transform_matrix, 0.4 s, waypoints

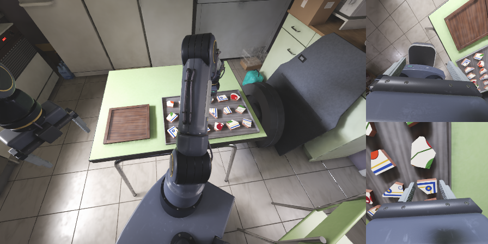R 181 -685 34, 0 0 -100, 54 -84 0, 64. L 373 -59 318, 0 0 -100, 0 -100 0, 110. Base. Head -60 55. Camera 7 -65 686, 28 -49 -82, -87 -49 0
right matrix: 0.840 0.542 0.003 0.181 0.542 -0.840 -0.001 -0.685 0.002 0.002 -1.000 0.034; gripper: 0.064
left matrix: 1.000 0.000 -0.001 0.373 0.000 -1.000 0.002 -0.059 -0.001 -0.002 -1.000 0.318; gripper: 0.110
base: 0.000 0.000 0.000
head: -1.053 0.968

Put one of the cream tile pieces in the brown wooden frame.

right matrix: 0.847 0.532 0.004 0.180 0.532 -0.847 0.000 -0.684 0.003 0.002 -1.000 0.028; gripper: 0.042
left matrix: 1.000 0.000 0.000 0.373 0.000 -1.000 0.001 -0.058 0.000 -0.001 -1.000 0.318
base: 0.000 0.000 0.001
head: -1.052 0.968
